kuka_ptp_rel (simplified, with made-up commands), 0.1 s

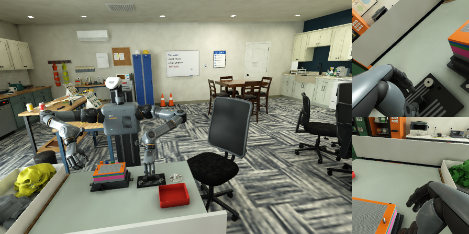R joints 55 91 -58 132 65 -42 88, 558 -164 952, 2 53 -85, 99 -14 -7, 45, tips 17 16 123, 26 77 125, 6 77 125, -15 78 121. L joints 55 75 -66 121 45 -59 66, 592 201 859, 1 1 -100, -100 8 -1, 21, tips 18 -32 121, 25 -68 123, 6 -70 124, -15 -75 121. Torso joints 561. Base. Camera 1587 236 1491, -95 14 -28, 15 99 -4

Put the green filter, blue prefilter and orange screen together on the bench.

R: PTP_REL {A1 0.03, A2 -0.08, A3 -0.01, A4 -0.03, A5 -0.03, A6 -0.07, A7 0.02}
R: GRIP(44.8)
L: PTP_REL {A1 0.71, A2 0.16, A3 0.58, A4 0.65, A5 1.01, A6 -1.01, A7 -0.03}
L: GRIP(39.0)
